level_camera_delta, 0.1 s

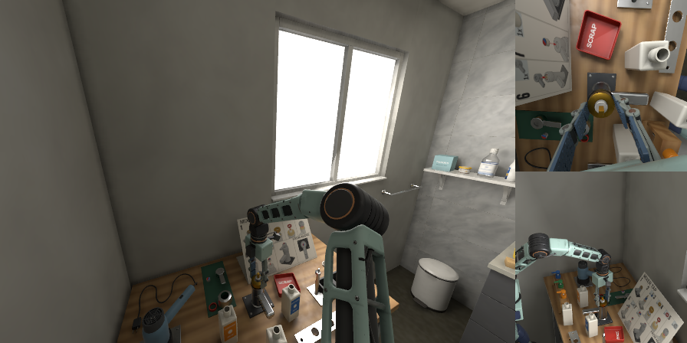R 2 594 562, -1 100 0, 67 1 -75, 52. Base. Camera 727, 0 26 97, 100 0 0

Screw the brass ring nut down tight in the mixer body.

R500500499500523500492 B500500500
